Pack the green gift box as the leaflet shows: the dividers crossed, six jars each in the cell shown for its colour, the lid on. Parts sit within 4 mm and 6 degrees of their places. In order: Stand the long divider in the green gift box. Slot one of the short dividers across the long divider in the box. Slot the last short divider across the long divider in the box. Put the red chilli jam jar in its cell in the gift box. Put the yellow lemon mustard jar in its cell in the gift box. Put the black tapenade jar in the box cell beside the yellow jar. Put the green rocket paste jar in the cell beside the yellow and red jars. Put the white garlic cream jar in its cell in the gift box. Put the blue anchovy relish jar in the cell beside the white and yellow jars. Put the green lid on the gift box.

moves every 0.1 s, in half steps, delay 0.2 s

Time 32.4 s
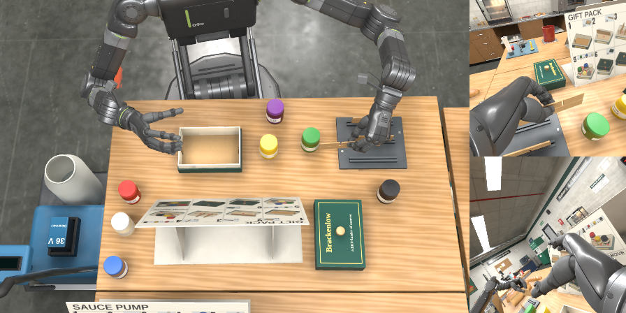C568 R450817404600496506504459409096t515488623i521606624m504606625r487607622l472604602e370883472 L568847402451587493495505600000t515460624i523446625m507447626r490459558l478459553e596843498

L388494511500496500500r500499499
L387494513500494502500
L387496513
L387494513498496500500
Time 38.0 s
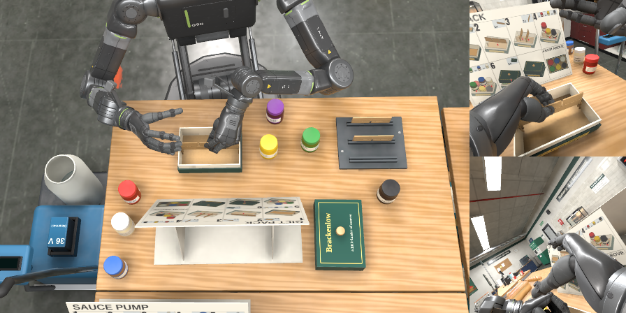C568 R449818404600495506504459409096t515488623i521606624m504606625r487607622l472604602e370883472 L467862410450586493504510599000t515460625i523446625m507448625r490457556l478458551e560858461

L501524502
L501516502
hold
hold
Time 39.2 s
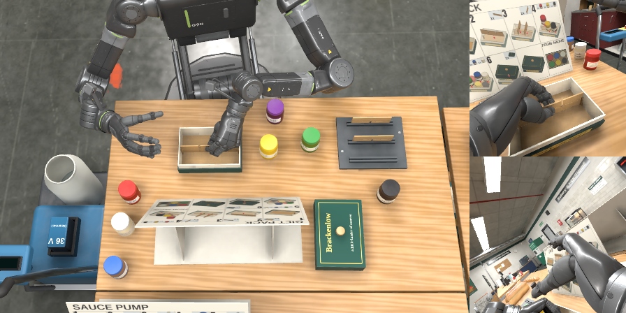C568 R436818402600495506504459409096t515488623i521606624m504606625r487607622l472604602e367883476 L467867410450586493504510599002t515463625i523444625m507446625r490457556l478458551e561860463

R483496502 L559424496500500485500t500509500i500490500m500489500r500500505l501502505
L584444494500498477500m499493500r500501504l501501504
L603468493501498473500r500501506e556444514
L607486492501498471500l501501503
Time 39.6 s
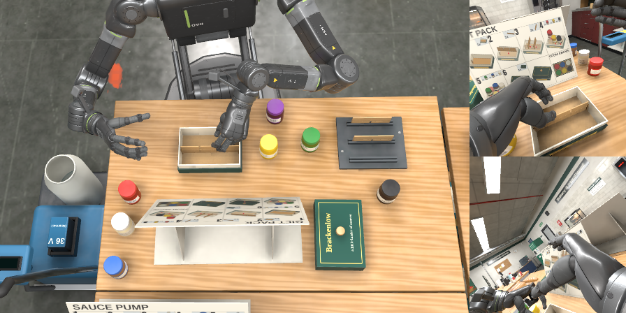C568 R427818401600495506504459409096t515488623i521606624m504606625r487607622l472604602e366882477 L475852409456590493504510599023t515472625i523434625m507434625r490458559l478460554e563851459

L612496491501498471500r500501504
L609496494499498471500r500500502l501501502
L610498497499498471500r500500502l500500502
L608498498499498471500
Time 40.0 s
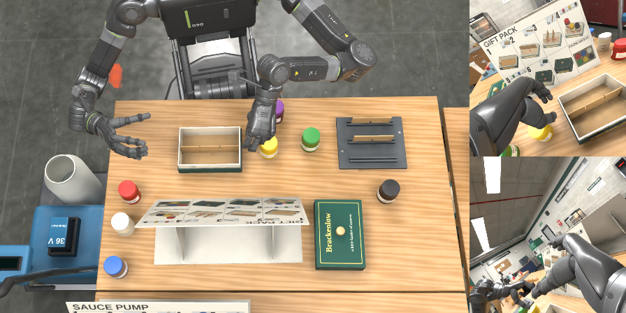C568 R428818401600495506504459409096t515488623i521606624m504606625r487607622l472604602e365883477 L495849407472596493504509600026t515473625i523433625m506432625r490459564l479461557e574842464

L609498501499498471500
L609498503500498469500
L610498505502498469500e541474550
L607498509501498471500e539474551
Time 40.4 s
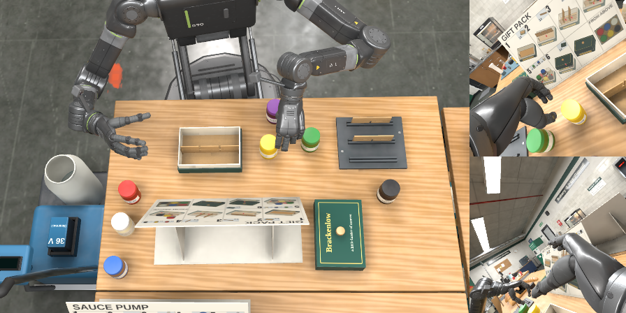C568 R428818401600495506504459409096t515488623i521606624m504606625r487607622l472604602e365883477 L521849407496600492505508600026t515473625i523433625m506432625r490459566l478461559e584837473

L606498512499496471500
L608500515499496471500
L608498515499498471500
L607500517499498471500
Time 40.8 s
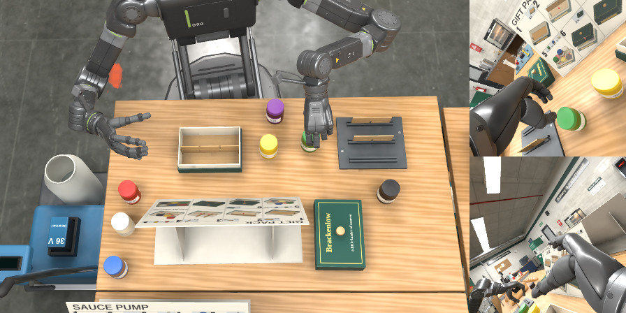C568 R428818401600495506504459409096t515488623i521606624m504606625r487607622l472604602e366883477 L544850409517598493504507600026t515473625i523433625m506432625r490459566l478461559e592832484

R500498502 L607500519499498471500
L605502518501498471500
L591518517500498475500
L573538514499498479500
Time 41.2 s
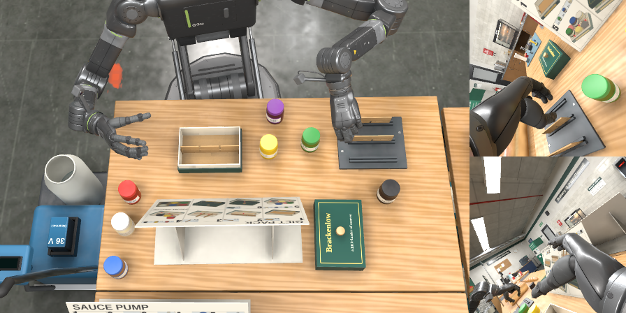C568 R428818401600496506504459409096t515488623i521606624m504606625r487607622l472604602e366883477 L567850413536593493504506600026t515473625i523433625m506432625r490459566l478461559e598830496

L543544509
L517538504500500494500
L501520502
L498508501
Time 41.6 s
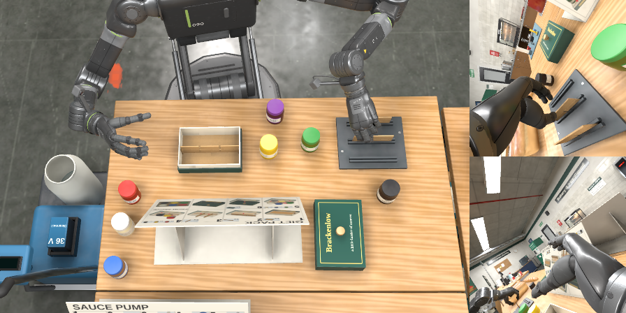C568 R428818401600496506504459409096t515488623i521606624m504606625r487607622l472604602e366883477 L581857415547588494504505600026t515473625i523433625m506432625r490459566l478461559e601830506

hold
R500498502
L500496502
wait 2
R497496503 L498496501
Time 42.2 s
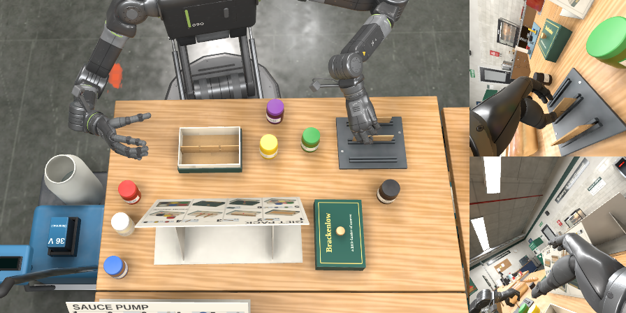C568 R428818401600496506504459409096t515488623i521606624m504606625r487607622l472604602e366883477 L581859415548588494504505600026t515473625i523433625m506432625r490459566l478461559e601831507

hold
hold
R500498502
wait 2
L498508501t500496500i500505500m500505500
L495518503t500494499i500502500m500502500r500500499
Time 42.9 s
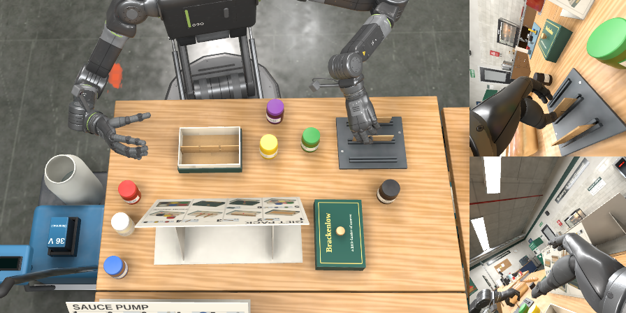C568 R428817401600496506504459409096t515488623i521606624m504606625r487607622l472604602e365882477 L580859415548588494504505600026t515473625i523433625m506432625r490459566l478461559e601831507

L497526503t500497500m500502500r500501500
L498528501t500498499i500501499m500502499e501500504
L500526502t501494498i500504499m500504498r500500499l501499499
L500518502t500499500i501500500m500501500r500499500l501500500
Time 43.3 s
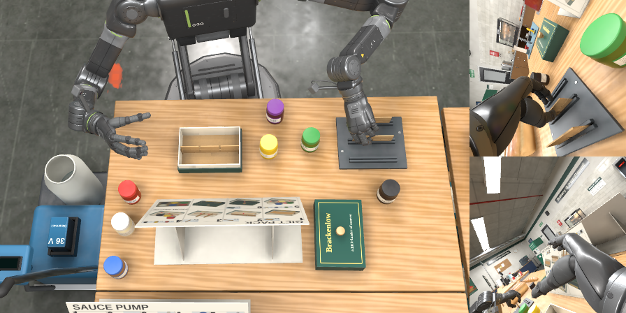C568 R428817401600496506504459409096t515488623i521606624m504606625r487607622l472604602e365882477 L580863415548588494504505600019t515469624i523435625m506435625r490460566l478461559e601831507

L500510502t500496499i500501500m500501500r500500499
Lt500492498i499503499m500503499r500500497l500500498
Lt501489497i499505499m500505498l501500497
L498498501t500504502i500498501m500499501r500500501l500500501
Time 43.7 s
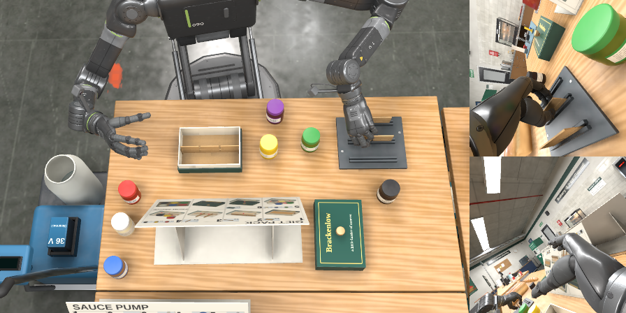C568 R428817401600496506504459409096t515488623i521606624m504606625r487607622l472604602e365882477 L580867415548588494504505600013t515465623i524437625m506438625r490460565l479461559e601832508

Lt499510503i501497502r500500502l500500502
Lt499511502r500500502
Lt500505500r500500501l500500501
Lt500501500
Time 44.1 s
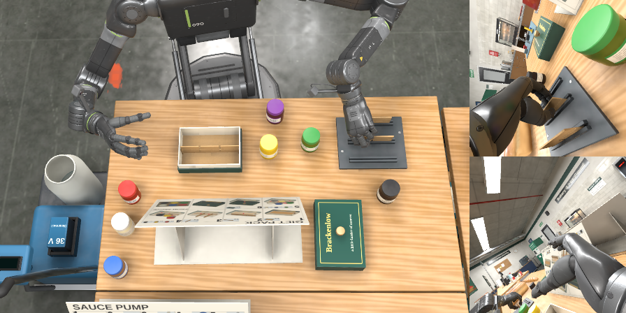C568 R428817401600496506504459409096t515488623i521606624m504606625r487607622l472604602e365882477 L580867415548588494504505600014t515467624i523437626m506438625r490460565l479461559e601832508

L500500502
hold
hold
hold
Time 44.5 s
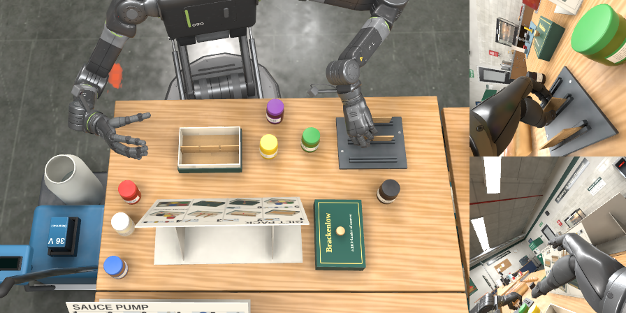C568 R428817401600496506504459409096t515488623i521606624m504606625r487607622l472604602e365882477 L580867415548588494504505600017t515469624i524437626m506438625r490460566l478461559e601832508

Lt500495500i500507499m500505500
hold
Lt500495500i500506500m500505500
Lt500495500i500505500m500505500
Lt500496500i500505500m500505500
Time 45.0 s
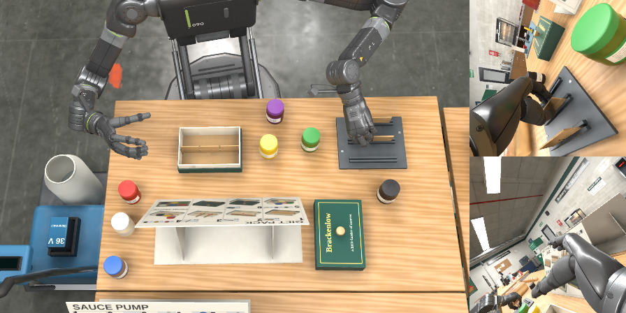C568 R428817401600496506504459409096t515488623i521606624m504606625r487607622l472604602e365882477 L580867415548588494504505600009t515466624i524442625m506441625r490460566l478461559e601832508

Lt500495500i500505500m500505500
L498490501t500499500i499501500m500501500
L500478502t501493497i499503498m500502498r500500499l500500499
L498460501t501487495i498505497m500504497r500500497l501500497
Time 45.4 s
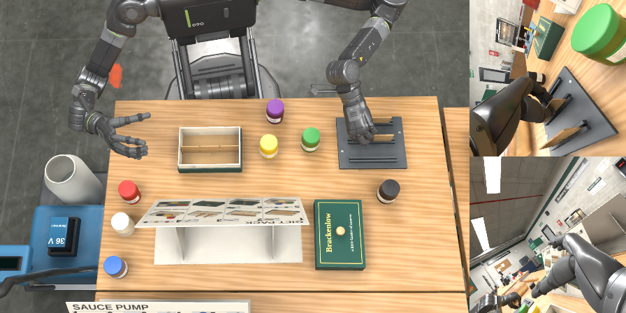C568 R428817401600496506504459409096t515488623i521606624m504606625r487607622l472604602e365882477 L580867415548588494504505600000t515462625i524447626m506447626r490460566l478461559e601832508

L498442501t501485494i498507497m500506497
L485424500500504502500t501487495r500500497l501499497
L469412498500508502500m499506497r500500497l501499497
L446416495498516500500
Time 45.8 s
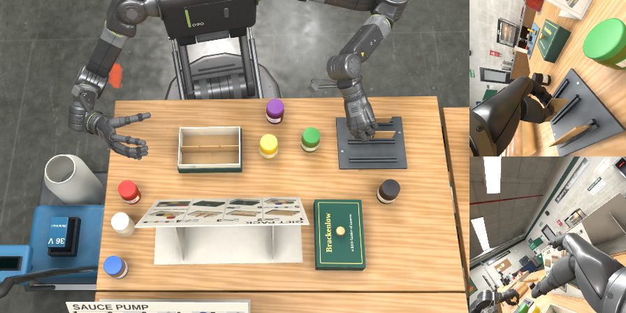C568 R428817401600496506504459409096t515488623i521606624m504606625r487607622l472604602e365882477 L580858415548588493504505600000t515460624i523447625m507446625r490460563l479461557e601830507

L421436493498524500500r500500497l500500498
L405460491500530500500e484492449
L396480488500532500500r500499497l500500498
L391492489500534500500
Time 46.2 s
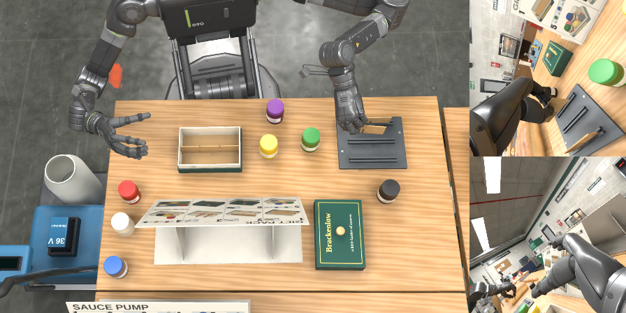C568 R428817401600496506504459409096t515488623i521606624m504606625r487607622l472604602e365882477 L567844413546588486517506598000t515460624i523447625m506447625r490460560l479460554e599828499

L391498489500534500500
L393498491498534501500r500499499l500499499
L392498493498536501500
L393498498500534502500
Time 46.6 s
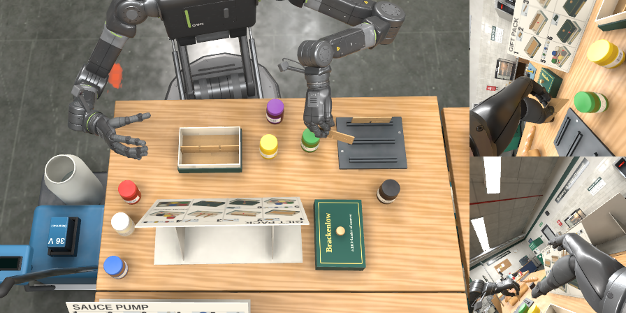C568 R428817401600495506504459409096t515488623i521606624m504606625r487607622l472604602e365882477 L545842409542588476540506591000t515460624i523447625m506447625r490459557l479460552e595828487

L393498500500534502500r499499499l500499499e462500445
L394498502500534500500e463498449
L393498506498536500500
L392496510498536501500
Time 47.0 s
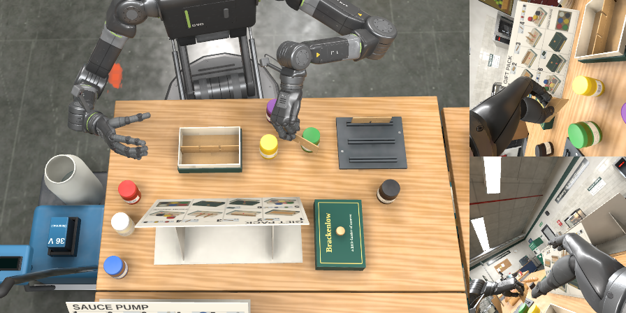C568 R428817401600495506504459409096t515488623i521606624m504606625r487607622l472604602e365882477 L522842408534588466561507579000t515460624i523447625m506447625r490458556l478459551e588830476

L395498515500534502500
L395498517500534502500
L396498519500534502500
L396498521500534502500
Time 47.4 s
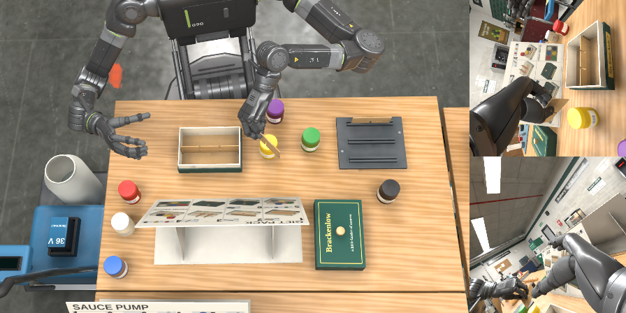C568 R428817401600495506504459409096t515488623i521606624m504606625r487607622l472604602e365882477 L500842409524588459579507561000t515460624i523447625m506447625r490458556l478459551e578830465

L399496524498534501500
L397498523498534501500
L397498523500534500500
L408506522500530500500e442500469
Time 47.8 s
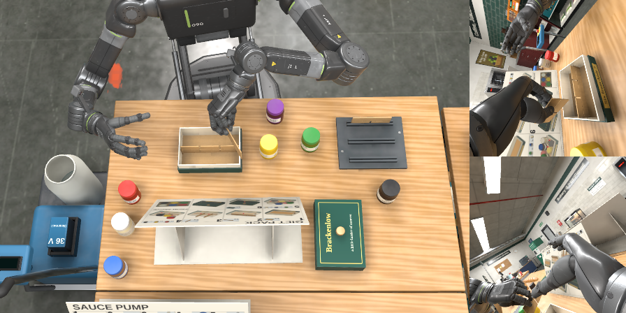C568 R427817401600495506504459409096t515488623i521606624m504606625r487607622l472604602e365882477 L478842413513587453591508540000t515460624i523447625m506447625r490458556l478459551e566831455

L423524520500526502500e455510480
L450536512500518502500
L478538507
L495528503
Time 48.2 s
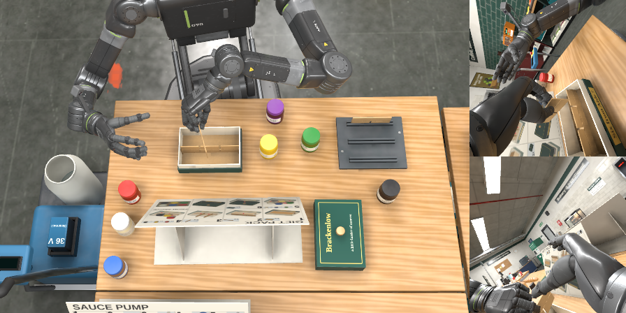C568 R427817401600495506504459409096t515488623i521606624m504606625r487607622l472604602e365882477 L459845416503588452597508521000t515460624i523447625m506447625r490458556l478459551e554831449

L501514502
hold
hold
hold
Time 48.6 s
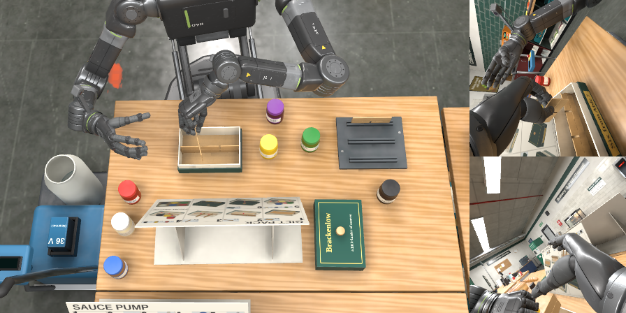C568 R427817401600495506504459409096t515488623i521606624m504606625r487607622l472604602e365882477 L457850416502587452598508519000t515460624i523447625m506447625r490458556l478459551e553835449

hold
L503498503
L505498503
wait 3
L501508502498502501500
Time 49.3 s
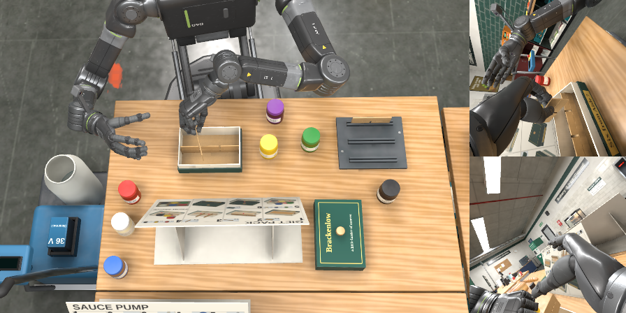C568 R427817401600495506504459409096t515488623i521606624m504606625r487607622l472604602e365882477 L457850416502587452598508519000t515460624i523447625m506447625r490458556l478459551e553835449

L499518504
L499522504500502502500
L499520504500504500500
L501516502500504500500
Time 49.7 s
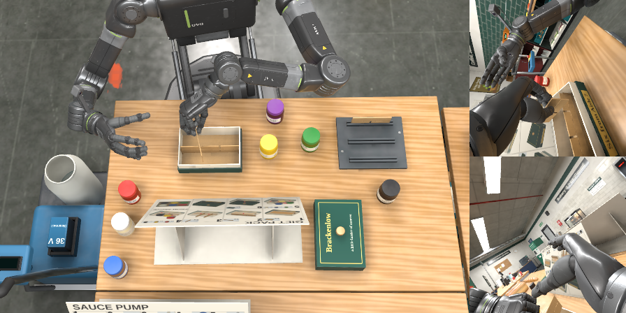C568 R427817401600495506504459409096t515488623i521606624m504606625r487607622l472604602e365882477 L457852416501587451598509518000t515460624i523447625m506447625r490458556l478459551e554837450

L503512503500506500500
L506506501500512502500
L508504502500518502500
L510502502500522500500
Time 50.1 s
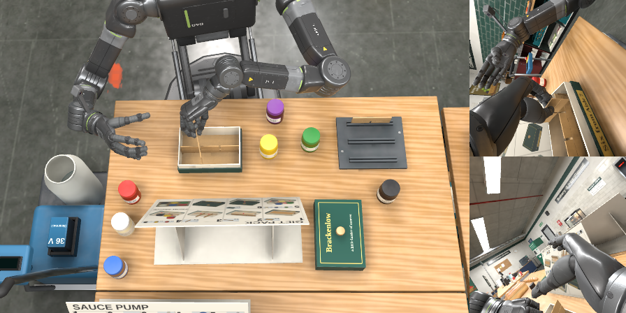C568 R427817401600495506504459409096t515488623i521606624m504606625r487607622l472604602e365882477 L457856417499587451599509514000t515460624i523447625m506447625r490458556l478459551e555839451

L510504502500522500500
L508506502500518500500
L506512501500512500500
L503516503500506500500
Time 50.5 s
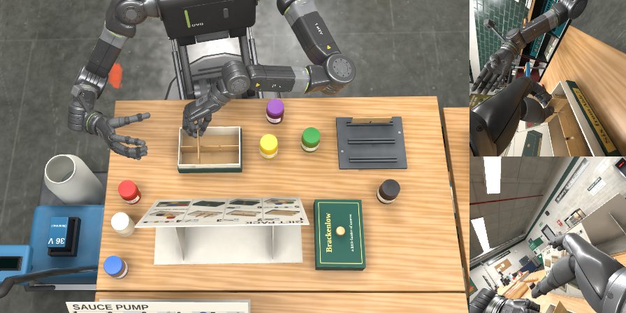C568 R427817401600495506504459409096t515488623i521606624m504606625r487607622l472604602e365882477 L458858417492587452600509500000t515460624i523447625m506447625r490458556l478459551e558840453

L501518502
L501512502
hold
hold
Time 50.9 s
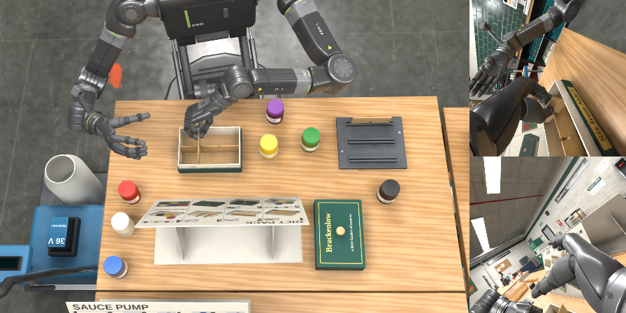C568 R427817401600495506504459409096t515488623i521606624m504606625r487607622l472604602e365882477 L458861417490587452599509496000t515460624i523447625m506447625r490458556l478459551e560842454

hold
L501502502500502498500
L501506502
L501510502t500488496r500499499
L501514502
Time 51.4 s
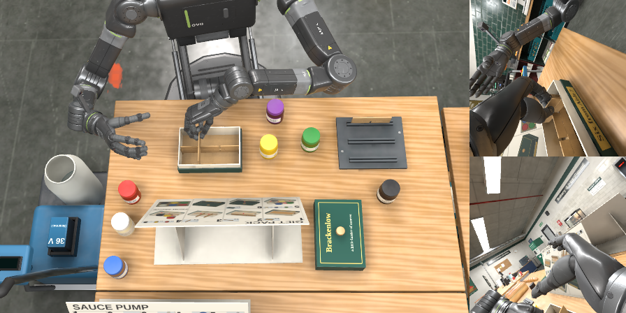C568 R427817401600495506504459409096t515488623i521606624m504606625r487607622l472604602e365882477 L459862417490587452600509495000t515460624i523447625m506447625r490458556l478459551e560843454

L501520502
L501524502
L502522500
L502514500
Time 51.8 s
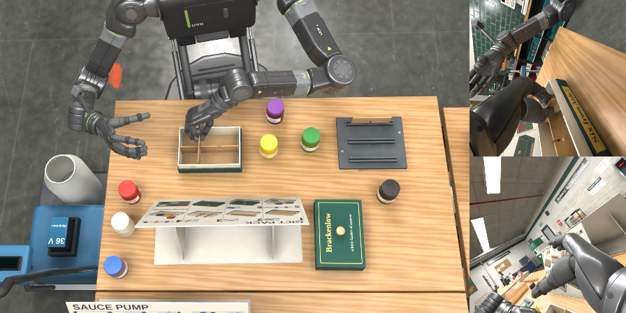C568 R427817401600495506504459409096t515488623i521606624m504606625r487607622l472604602e365882477 L459866417490587452600508495000t514460624i523447625m506447625r490457556l478458550e560844455

L501506502
hold
hold
hold
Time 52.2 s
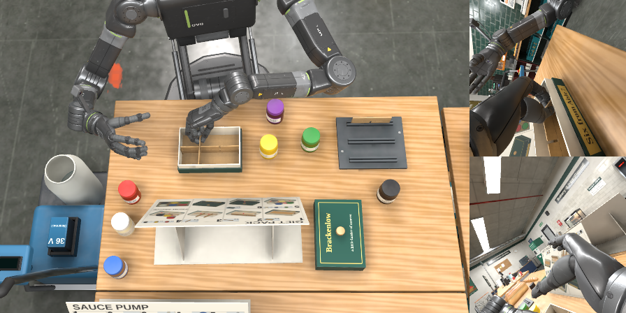C568 R427817401600495506504459409096t515488623i521606624m504606625r487607622l472604602e365882477 L459869417490587452600508495000t514460624i523447625m506447625r490457556l478458550e560847456

Lt501491497i500505498m500504498
L501496502t500497499i500502499m500502499
Lt500501500i500499500m500499500
L501492502t500501500i499499500m500499500
L502476500t500501500i500498500m500498500
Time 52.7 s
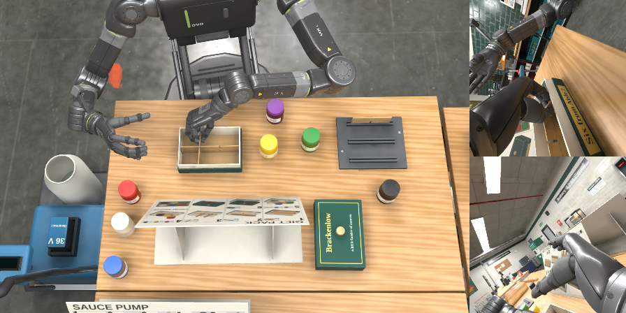C568 R427817401600495506504459409096t515488623i521606624m504606625r487607622l472604602e365882477 L459869417490587452600508495000t514461624i524447625m506447625r490457556l478458550e560846456

L504456501500498500500t500502500i500497500m500498500
L515430500500494500500t500506500i500493500m500494500r500501501l500501501
L532416498500488500500t500510500i500489500m500490500r500501502l501503503
L560422490500478500500r500501505l500501504
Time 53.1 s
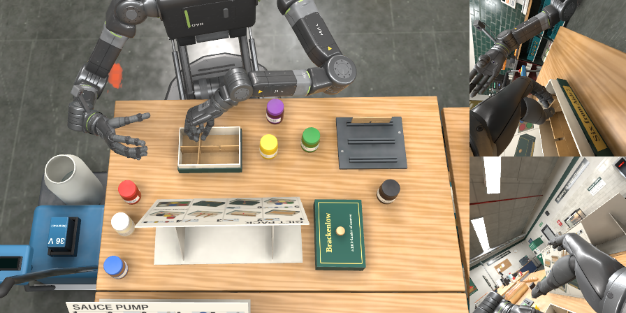C568 R427817401600495506504459409096t515488623i521606624m504606625r487607622l472604602e365882477 L459863417491587452600508496005t514464624i523444625m506444625r490457556l478459551e560844455

L584448486500468500500t501505500m500495500r500501504l501501503
L601472482500462500500r500501507l501500506
L606488481502460500500r500501505
L606496481502460499500r500501504e561488546
